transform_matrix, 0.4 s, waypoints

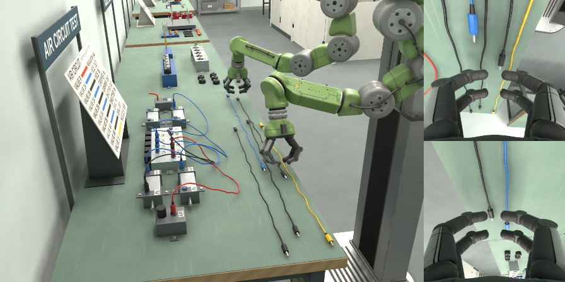R 405 -549 53, -1 -32 -95, 99 -10 2, 19, tips 18 -18 130, 18 18 131, -18 18 130, -18 -18 131. L 394 188 53, -2 34 -94, -99 -10 -2, 20, tips 19 18 130, 18 -18 131, -18 -18 131, -18 18 131. Base. Camera 742 1309 709, -10 -89 -44, -99 13 -4
right matrix: 0.103 0.995 -0.010 0.405 0.943 -0.101 -0.316 -0.549 -0.315 0.023 -0.949 0.053; gripper: 0.019; thumb: 0.018 -0.018 0.130; index: 0.018 0.018 0.131; middle: -0.018 0.018 0.130; ring: -0.018 -0.018 0.131
left matrix: 0.099 -0.995 -0.019 0.394 -0.935 -0.099 0.342 0.188 -0.342 -0.016 -0.940 0.053; gripper: 0.020; thumb: 0.019 0.018 0.130; index: 0.018 -0.018 0.131; middle: -0.018 -0.018 0.131; ring: -0.018 0.018 0.131
base: 0.000 0.000 0.000

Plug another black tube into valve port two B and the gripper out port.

right matrix: 0.026 1.000 -0.016 0.396 0.928 -0.030 -0.372 -0.588 -0.373 -0.005 -0.928 0.047; gripper: 0.020; thumb: 0.018 -0.018 0.131; ring: -0.018 -0.017 0.130
left matrix: 0.079 -0.996 -0.033 0.381 -0.923 -0.086 0.376 0.183 -0.378 0.000 -0.926 0.047; index: 0.018 -0.017 0.131; middle: -0.018 -0.017 0.131
